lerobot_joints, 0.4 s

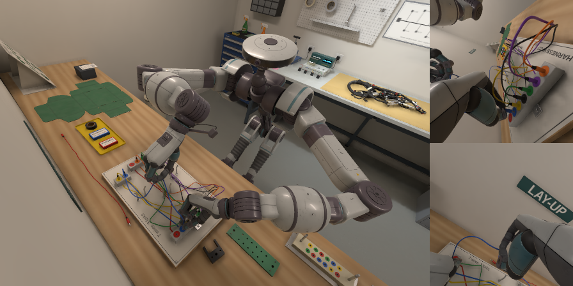R joints 130 21 -79 99 -126 92 -106, 804 80 257, 15 -1 -99, 99 -1 15, 0, tips 24 50 134, 28 65 135, 9 56 78. L joints 104 62 -71 107 100 -37 -65, 794 187 90, 61 -16 -78, 0 98 -20, 0, tips 21 -47 153, 25 -68 155, 9 -56 79. Torso joints 353. Base. Camera 1007 428 777, -59 -45 -67, -67 73 11
{"right_j1.pos": 129.8, "right_j2.pos": 21.5, "right_j3.pos": -79.0, "right_j4.pos": 98.8, "right_j5.pos": -125.7, "right_j6.pos": 91.5, "right_j7.pos": -106.2, "right_grip.pos": 0, "right_thumb_x.pos": 24.1, "right_thumb_y.pos": 50.5, "right_thumb_z.pos": 133.8, "right_index_x.pos": 27.7, "right_index_y.pos": 65.2, "right_index_z.pos": 135.4, "right_middle_x.pos": 8.7, "right_middle_y.pos": 55.6, "right_middle_z.pos": 78.2, "left_j1.pos": 103.9, "left_j2.pos": 61.7, "left_j3.pos": -71.5, "left_j4.pos": 107.0, "left_j5.pos": 100.4, "left_j6.pos": -36.6, "left_j7.pos": -64.6, "left_grip.pos": 0, "left_thumb_x.pos": 21.2, "left_thumb_y.pos": -47.1, "left_thumb_z.pos": 153.0, "left_index_x.pos": 25.0, "left_index_y.pos": -67.7, "left_index_z.pos": 155.3, "left_middle_x.pos": 8.7, "left_middle_y.pos": -55.8, "left_middle_z.pos": 78.8, "t1.pos": 353.1, "forward.pos": 0.0, "left.pos": 0.0, "turn_left.pos": 0.0}

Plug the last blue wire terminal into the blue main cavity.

{"right_j1.pos": 129.8, "right_j2.pos": 21.4, "right_j3.pos": -79.1, "right_j4.pos": 98.7, "right_j5.pos": -125.7, "right_j6.pos": 91.5, "right_j7.pos": -106.3, "right_grip.pos": 0, "right_thumb_x.pos": 28.3, "right_thumb_y.pos": 72.5, "right_thumb_z.pos": 119.2, "right_index_x.pos": 32.2, "right_index_y.pos": 45.8, "right_index_z.pos": 121.8, "right_middle_x.pos": 8.7, "right_middle_y.pos": 55.6, "right_middle_z.pos": 78.1, "left_j1.pos": 101.6, "left_j2.pos": 61.8, "left_j3.pos": -70.5, "left_j4.pos": 106.2, "left_j5.pos": 103.2, "left_j6.pos": -35.0, "left_j7.pos": -67.4, "left_grip.pos": 0, "left_thumb_x.pos": 23.3, "left_thumb_y.pos": -64.0, "left_thumb_z.pos": 148.0, "left_index_x.pos": 27.5, "left_index_y.pos": -49.1, "left_index_z.pos": 148.6, "left_middle_x.pos": 8.7, "left_middle_y.pos": -55.9, "left_middle_z.pos": 78.8, "t1.pos": 353.0, "forward.pos": 0.0, "left.pos": -0.1, "turn_left.pos": 0.0}
